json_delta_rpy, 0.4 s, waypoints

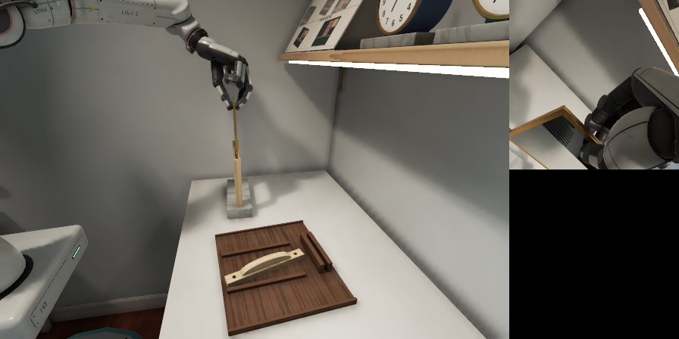R 653 301 1159, 2 -29 -96, 99 -10 5, 1, tips 21 56 176, 33 78 178, 9 78 178, -14 61 80, -30 56 75. Base. Camera 539 -476 1291, 20 88 -42, 97 -23 -2

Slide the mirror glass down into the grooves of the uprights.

{"arm": {"position": {"x": -0.1, "y": 0.0, "z": -107.6}, "grip": 0.00, "thumb": {"thumb_x": 2.1, "thumb_y": 26.1, "thumb_z": -10.8}, "index": {"index_x": -2.3, "index_y": -12.2, "index_z": -4.9}, "middle": {"middle_x": -1.1, "middle_y": -13.6, "middle_z": -6.9}, "ring": {"ring_x": -0.3, "ring_y": 0.5, "ring_z": -0.9}, "little": {"little_x": 0.9, "little_y": -0.1, "little_z": 0.7}}}
